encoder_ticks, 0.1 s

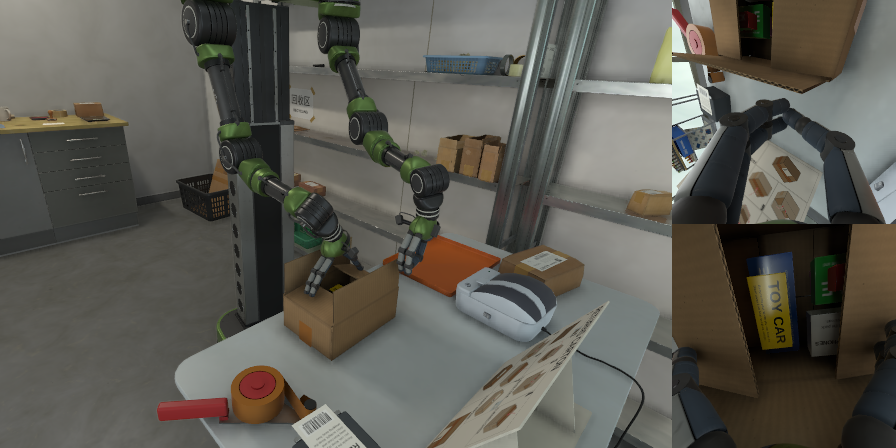R joints -11 14 69 40 -80 81, 548 -59 104, 11 1 -99, 20 -98 1, 126, tips 0 -100 129, 12 101 129, -12 99 131. L joints -9 38 46 -8 -87 -67, 684 68 184, 12 -51 -85, -19 83 -53, 0, tips 0 7 145, 12 -3 146, -12 -2 146. Torso joints 719. Base. Camera 1298 -577 666, -76 52 -39, 55 84 4
1921,2212,2828,2505,1135,2970,126,0,-100,129,12,101,129,-12,99,131,1941,2479,2569,1960,1062,1288,0,0,7,145,12,-3,146,-12,-2,146,719,0,0,2048

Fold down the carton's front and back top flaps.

1920,2219,2797,2505,1154,2955,126,0,-101,128,12,101,129,-12,100,130,1941,2481,2564,1960,1064,1288,0,0,6,144,12,-2,146,-12,-1,145,718,0,0,2048
